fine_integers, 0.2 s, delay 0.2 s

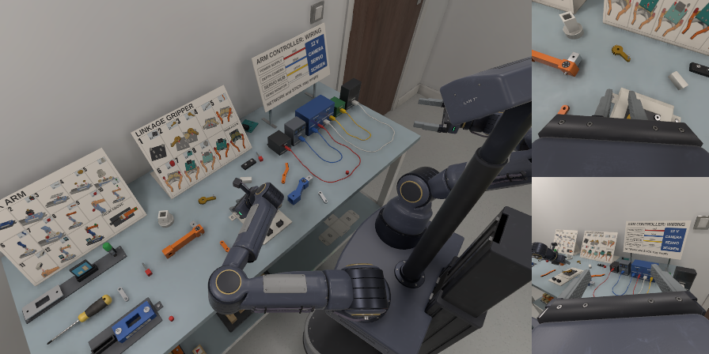R 172 -421 298, 97 24 -7, 24 -97 7, 110. L 568 130 72, 69 5 -72, 7 -100 0, 29. Base. Camera 37 556 1007, 43 -49 -76, -80 -60 -6
17174,-42121,29753,-21879,-3402,-20573,11000,56774,12957,7172,-28862,-950,-11636,2860,0,0,0

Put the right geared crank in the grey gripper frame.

17215,-42135,29757,-21878,-3405,-20577,11000,65206,12520,6971,-29520,1871,-11929,3832,0,2,-2
